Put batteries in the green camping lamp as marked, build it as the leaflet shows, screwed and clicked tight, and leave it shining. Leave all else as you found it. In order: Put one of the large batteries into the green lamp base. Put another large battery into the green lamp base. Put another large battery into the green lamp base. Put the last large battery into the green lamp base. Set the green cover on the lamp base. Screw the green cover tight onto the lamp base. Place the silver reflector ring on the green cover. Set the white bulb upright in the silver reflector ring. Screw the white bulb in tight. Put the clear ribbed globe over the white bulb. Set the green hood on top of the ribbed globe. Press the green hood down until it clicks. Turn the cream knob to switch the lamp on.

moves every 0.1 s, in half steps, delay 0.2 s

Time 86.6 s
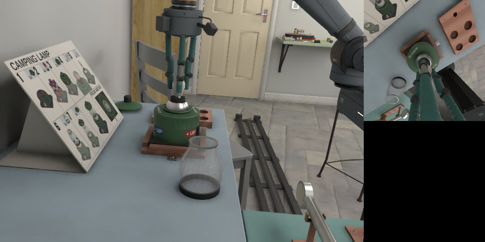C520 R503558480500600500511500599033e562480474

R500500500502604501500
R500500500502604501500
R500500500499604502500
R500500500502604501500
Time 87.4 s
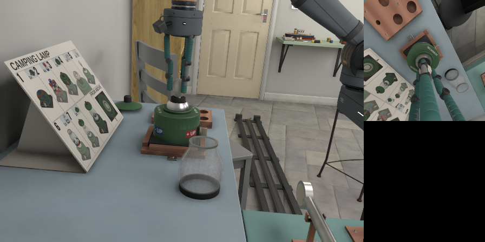C520 R503558480500600500599500488033e561486472

R500500500502602501500e499520493
R500500500502604501500
R500500500502604501500
R498500499502604501500
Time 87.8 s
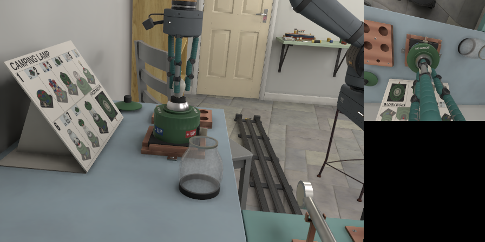C520 R504558480500600500553500415033e561489471

R498500499500604500500
R500500500500604500500
R500500500502602501500e496522495
R500500500500580500500
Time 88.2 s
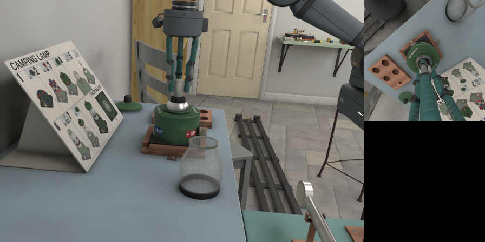C520 R503558480500600499487499401033e561493471

R500500500500538500500
R500500500500510500500
hold
hold
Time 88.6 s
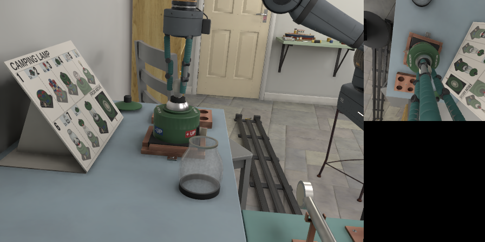C520 R503558480500600500444500417033e560495471

R500500500500500500510
hold
hold
hold
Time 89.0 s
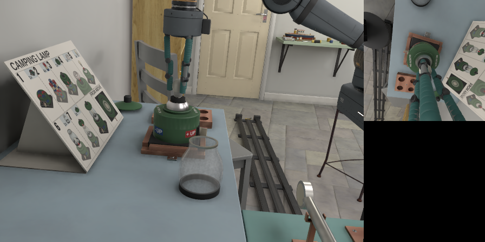C520 R503558480500600500444500417042e560495471

R499500502500476500500
R500500500500434500500
R500500500500406500500
R500500500500398500500
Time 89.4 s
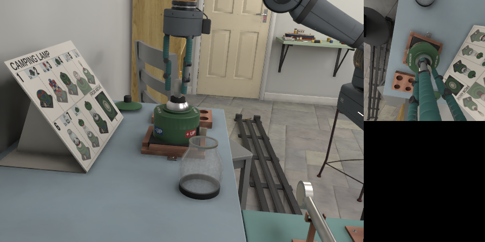C520 R503558480500600500473500404043e561494471

R499500502500398500500
R499500497500398500500
R500500500500398500500e502490501
R500500500500398500500
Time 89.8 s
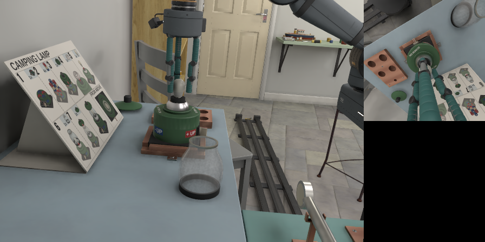C520 R503559480500600500540500408043e561489471

R500500500500398500500
R500500500500398500500
R500500500500398500500
R500498500500398500500
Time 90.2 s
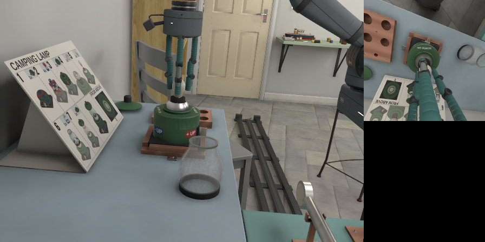C520 R503559480500600500593500463043e561487472

R500500500500398500500
R500500500500398500500
R500500500500398500500
R500500500501398498500e498494504
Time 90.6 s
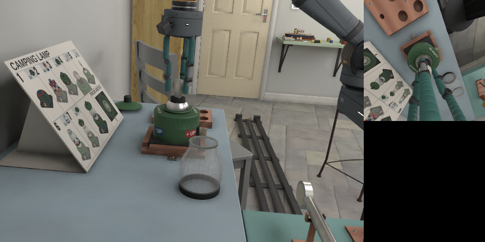C520 R503558480500600500588500548043e562483473

R500500500501398498500
R500500500498398499500
R500500500498398499500
R499500502500398500500
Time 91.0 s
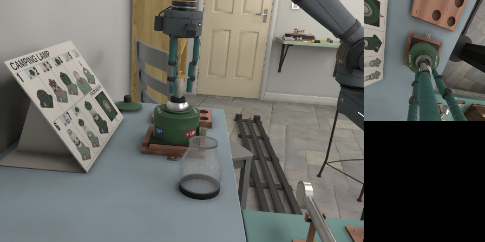C520 R503559480500600500538500592043e562481474

R500498500500398500500
R501500498500398500500
R500500500501398498500e498496504
R500500500501398498500
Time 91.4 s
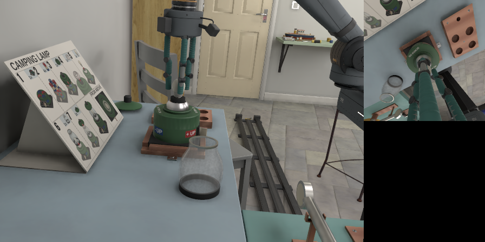C520 R503558480500600500463500593043e562478476

R501500498500396500500
R500500500500398500500
R499500502501398498500
R499500502501398498500
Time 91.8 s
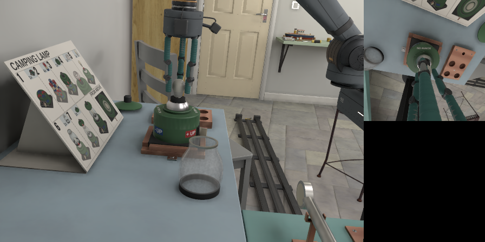C520 R503558480500600500408499539043e562476477

R500500500498398499500
R501500498498398499500
R500500500500422500500e499500502
R500500500500462500500
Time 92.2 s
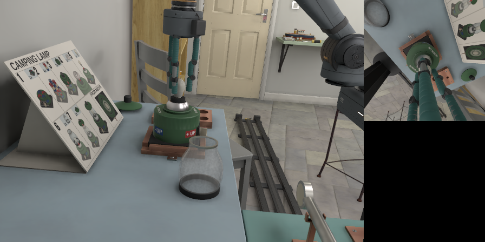C520 R503558480500600500410500456043e561475480

hold
hold
hold
R500500500500502500480
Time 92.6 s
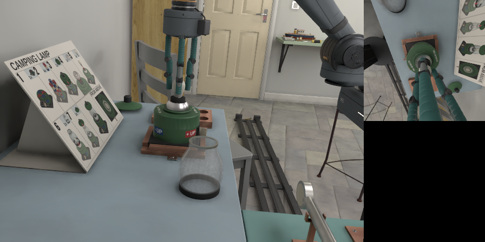C520 R503558480500600500415500448043e561475480

R500500500500508500500
R500500500500544500500
R500500500500582500500
R500500500500598500500
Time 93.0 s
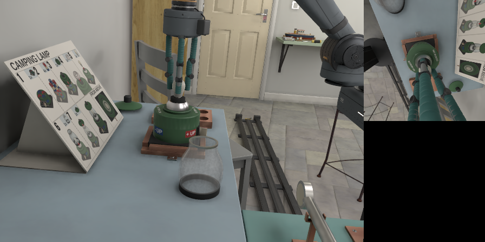C520 R503558480500600500408500461034e561476479

R500500500500602500500
R500500500500602500500
R500500500500602500500
R500500500499602502500
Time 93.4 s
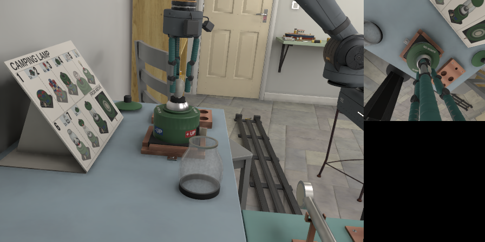C520 R503559480500600500406500535033e561477478

R500500500499602502500e503510486
R500500500500602500500
R500500500502602501500
R500500500499602502500
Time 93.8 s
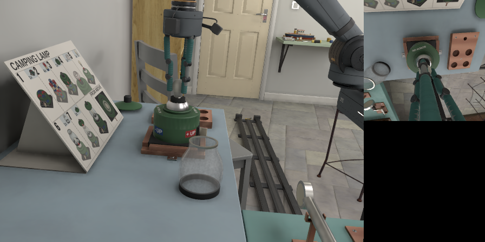C520 R503559480500600500467500594033e561479475

R500500500499602502500
R500500500502602501500
R498500499502602501500
R500500500502602501500
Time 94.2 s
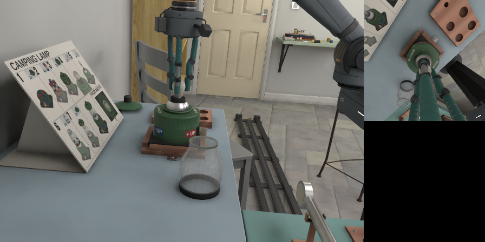C520 R503559480500600500533500594033e561481474

R500500500502602501500
R500500500502602501500e503516490
R500500500502602501500
R500500500502602501500
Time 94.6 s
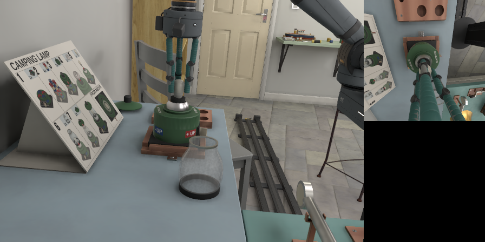C520 R503559480500600499590500544033e561483473

R500500500502602501500
R500500500502602501500
R500500500502602501500
R500500500502600501500e499518493
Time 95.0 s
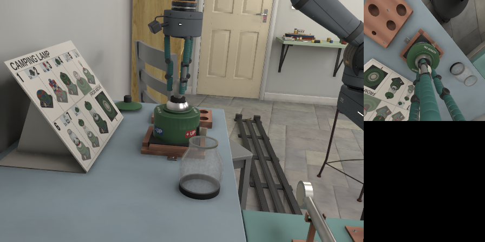C520 R503559480500600499595500468033e562486472

R500500500502602501500
R500500500502602501500
R500500500500602500500
R500500500500602500500e497520496
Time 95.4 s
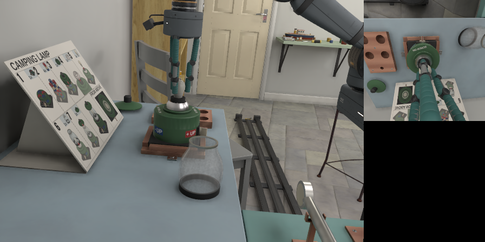C520 R503559480500600499546500411033e561490471

R500500500501594498500
R500500500501560498500
R500500500500524500500
R500500500500510500500
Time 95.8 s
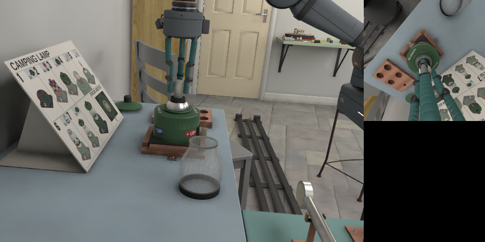C520 R503559480500600500486500401033e561493471

hold
hold
R500500500501506498512
hold
hold
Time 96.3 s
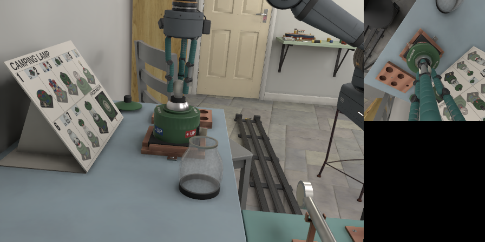C520 R503559480499600500485500401033e561493470

hold
R500500500
hold
R500498500
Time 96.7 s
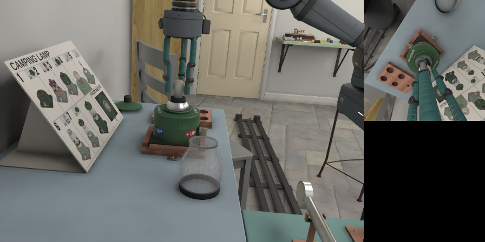C520 R503559480500600500483500402045e561493470

R500484500
R500466500
R501454498499496502500
R503452495499490502540
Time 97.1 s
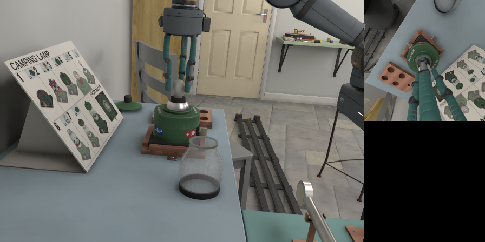C520 R503554480500600500483500402045e561491471

R506466489499482502540
R507482483499474502540
R510492476499464502540
R513494471500452504540
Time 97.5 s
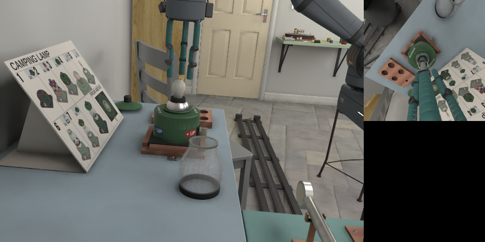C520 R504548478498600500495499400045e563486470

R517492464501438507540
R522492455502426508540
R523494449502420510540e549480467
R524498447503416511540e549482467
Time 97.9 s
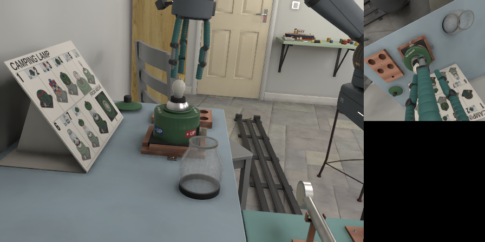C520 R508546470494600498540501408071e570481465

R523500449503416511539e549482472
R522498450504420509500
R518500457504432509500
R516502465502444508500
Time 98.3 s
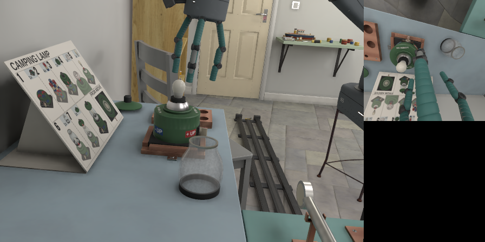C520 R513546459487599495586508450107e581477458

R513502475502458505500
R509502482503470504500
R506504485504474505500
R506508485504472505500
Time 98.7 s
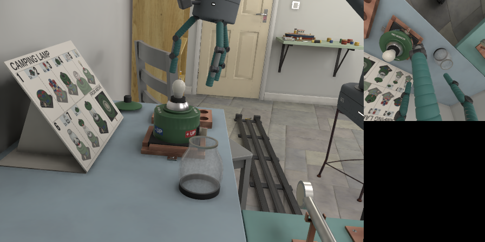C520 R516546452484598492598514485119e586475456

R509514480508462506500
R513518471511450510500
R517522464513438514500
R520524458515426515500
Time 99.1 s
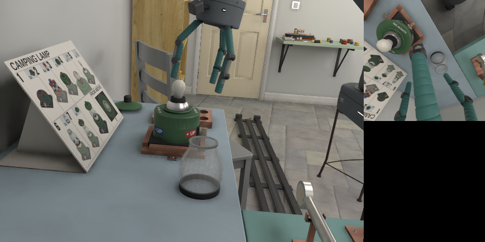C520 R518550447480598493596521519119e590474453

R519526456517420516500e538500479
R520528454517418516500e537502481
R523530453517418516500e533500484
R522528455516420517500e532498487
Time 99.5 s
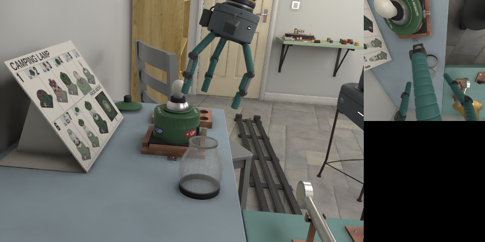C520 R522555438474596491570525567119e599473448

R517524459515428515500e526502489
R515520467513440514500e518502491
R512516473509454509500e512498495
R509510480506466506500e504490497
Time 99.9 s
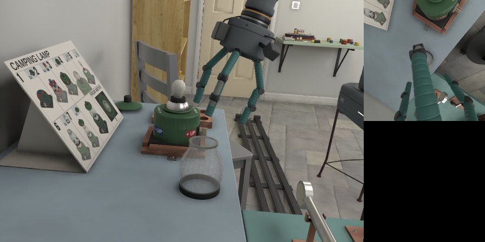C520 R526561429469594486521521595119e604473446

R504506488504478505500
R503504495504488502500
R504502497500494500500
R501500498500498500500
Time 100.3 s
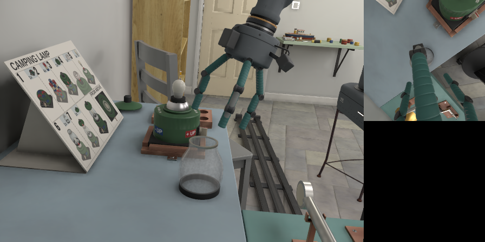C520 R527562426468594484502518598119e605472445

hold
hold
hold
R498514495
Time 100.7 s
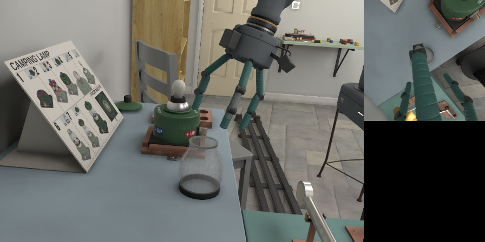C520 R527562426469594484501517598119e605472445

R494530490
R486550488
R481562488
R477570488
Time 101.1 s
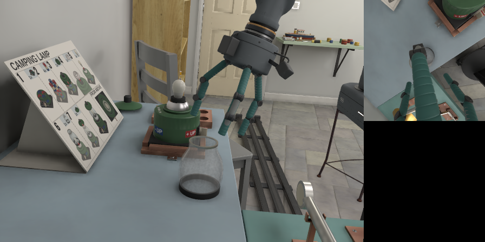C520 R525571424469594484501517598119e602475444

R477570488
R481558490
R487544491
R491528495
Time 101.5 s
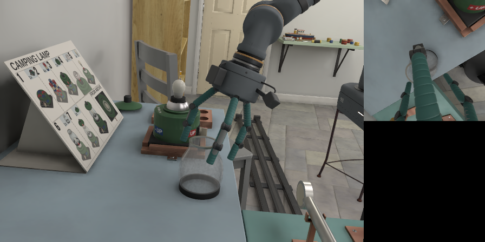C520 R521584422469594484501517598119e593483442

R495516497499500502466
R496508498
R498504499
hold
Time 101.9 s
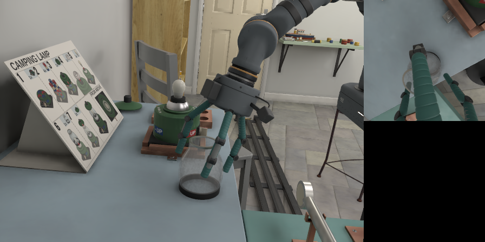C520 R520588421468593484501518598115e591486441

hold
hold
hold
hold
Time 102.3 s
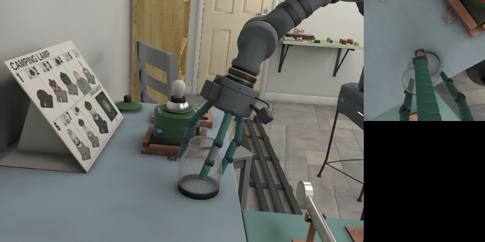C520 R520588421468593484501518598096e591486441

hold
R499482502
R498462508500502500500
R495440527500506500500
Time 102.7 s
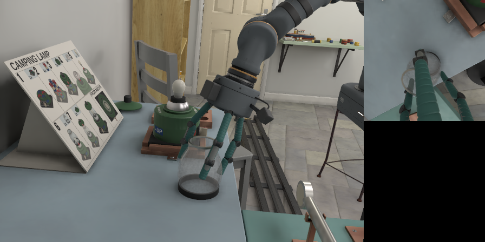C520 R519587421468593484501518598095e592486441

R488422544500510500500
R485412553501514498500
R484410555501516498500e516470522
R484408555500516500500
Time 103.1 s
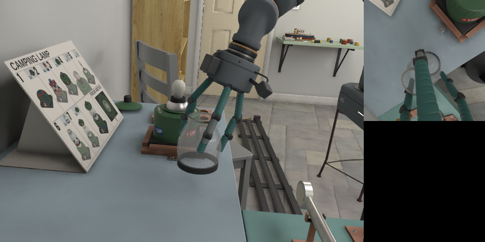C520 R518571429467593486508518598095e595477445

R486406556500514500500
R485408558500514500500
R483412559500516500500
R482418565500516500500
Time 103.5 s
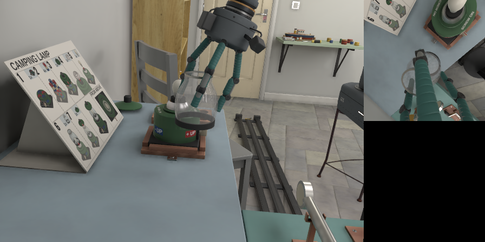C520 R514548443465593490521518596095e598471450

R480430571500514500500
R477458578498514499500
R476486584500514500500
R476504593500514500500
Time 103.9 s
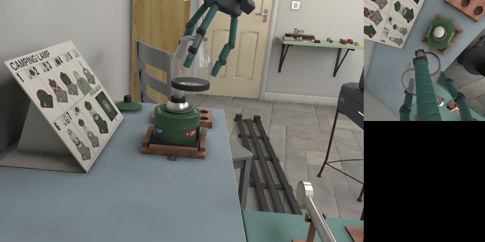C520 R510536457465593493530518594095e595468457

R476512596500514500500
R479518582500512500500e472516535
R483528559502508501500e482522522
R492546528e491520509
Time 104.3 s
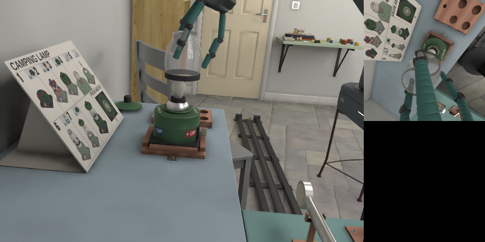C520 R505539478465594497540518590095e588470465

R498562508e497516501
R500570500
R500566500
R501546498
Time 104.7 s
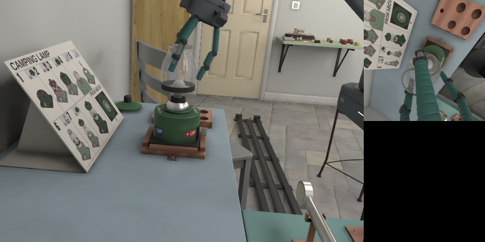C520 R504552480465594498541518590095e586474467

R503528499
R502512501
R500506500
hold
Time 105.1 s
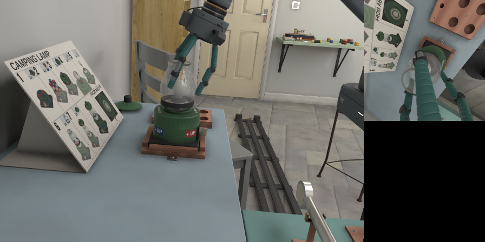C520 R504558480464593498541518590095e586476467

hold
hold
R503508499
R504518500
R503522499
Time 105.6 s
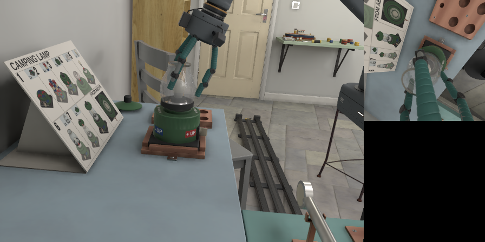C520 R504559480465593498541518590095e586476467

R500518500
R500516500499500497500
R500520500
R500526500
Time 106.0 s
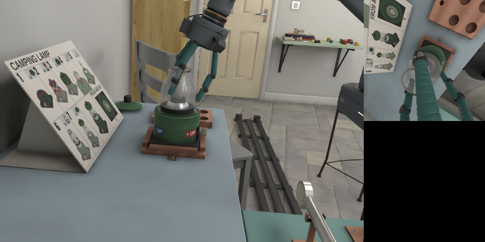C520 R505562480464593498541518590095e585478467

R498530499500500496500
hold
hold
R500522500
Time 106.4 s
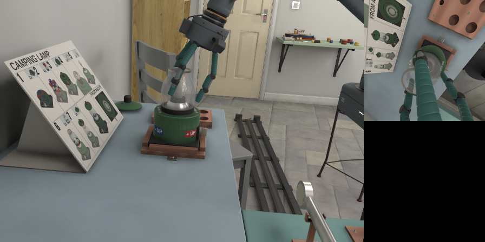C520 R505562480465593497541518590095e584478467

R500514500499500497500
R500504500501500498500
R502496501500500500500
R502494501
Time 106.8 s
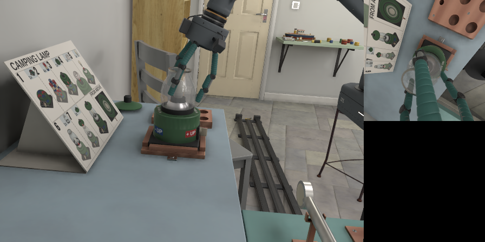C520 R505562480465594498541518590095e585477467

hold
hold
R500494500500502500522
hold
R502496501500500500500
